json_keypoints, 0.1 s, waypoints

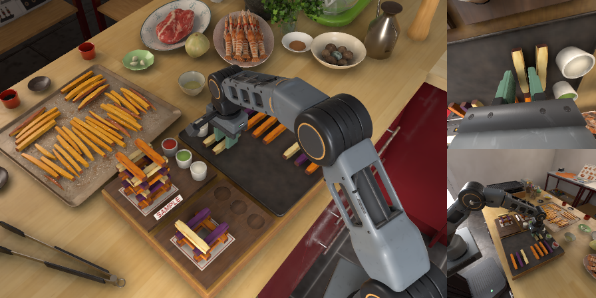R 553 -250 78, 1 1 -100, 97 -25 1, 26. Camera 196 384 930, 31 -54 -78, -87 -49 -1
{"arm": {"points": [552.0, -251.3, 198.1, 530.7, -244.2, 78.0, 575.6, -255.8, 78.3]}}

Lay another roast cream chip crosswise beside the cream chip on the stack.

{"arm": {"points": [553.2, -250.1, 188.4, 531.4, -243.8, 68.4, 576.3, -255.5, 68.5]}}
